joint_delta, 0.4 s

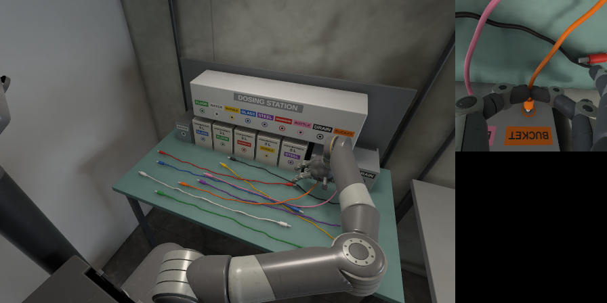R joints 65 79 89 86 -103 80 -102, 734 -188 878, 35 12 -93, -20 98 5, 0, tips 0 -14 159, 30 94 176, 0 7 162, -30 94 177. Torso joints 675. Base. Camera -73 -213 1648, 65 40 -65, 50 -86 -2

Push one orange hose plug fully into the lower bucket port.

R483507502486489504502500t500514491i500501500m500478485r500500500 B500500500
